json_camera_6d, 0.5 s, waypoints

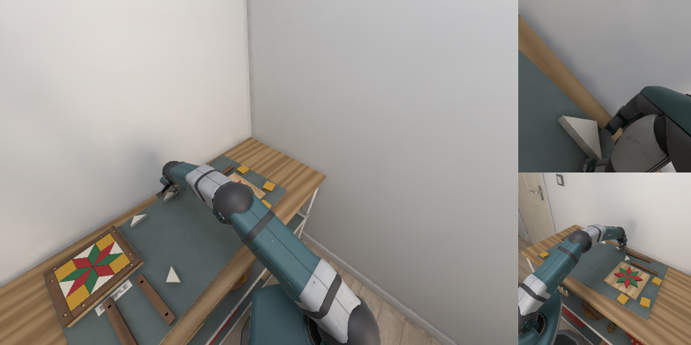R -407 95 829, 3 68 73, -79 -43 43, 13, tips 15 27 124, 15 68 125, 6 43 73. Base. Camera 680, 0 -71 -71
{"arm": {"position": [-0.407, 0.095, 0.829], "rotation": [-0.607, 0.593, -0.529, -0.794, -0.432, 0.427], "gripper": 0.013, "thumb": [0.015, 0.027, 0.124], "index": [0.015, 0.068, 0.125], "middle": [0.006, 0.043, 0.073]}, "base": [0.000, 0.000, 0.000]}

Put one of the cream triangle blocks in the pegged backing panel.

{"arm": {"position": [-0.425, 0.095, 0.829], "rotation": [-0.167, 0.920, -0.354, -0.983, -0.128, 0.130], "gripper": 0.015, "thumb": [0.015, 0.025, 0.124], "index": [0.015, 0.068, 0.126], "middle": [0.006, 0.043, 0.074]}, "base": [0.000, 0.000, 0.000]}
